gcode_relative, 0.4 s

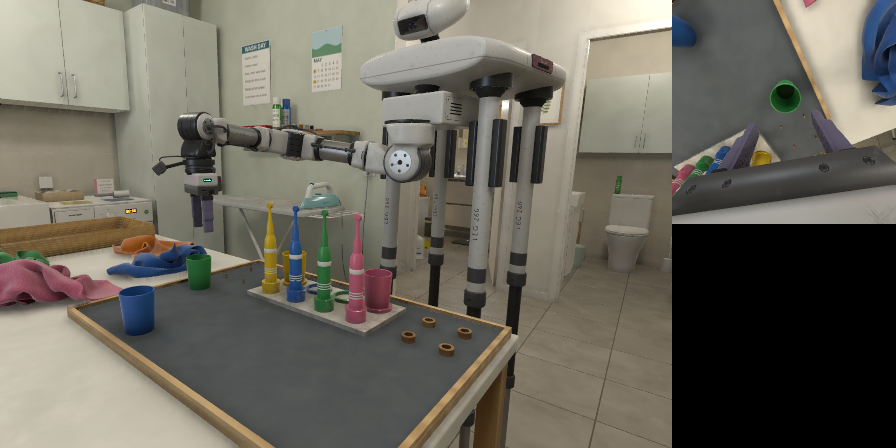R 722 -217 166, -1 1 -100, -12 -99 -1, 74. Base. Camera 1090 669 333, -65 -74 -17, -75 66 2

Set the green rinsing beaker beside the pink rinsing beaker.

G91 G1 X9.0 Y-5.8 Z-46.5
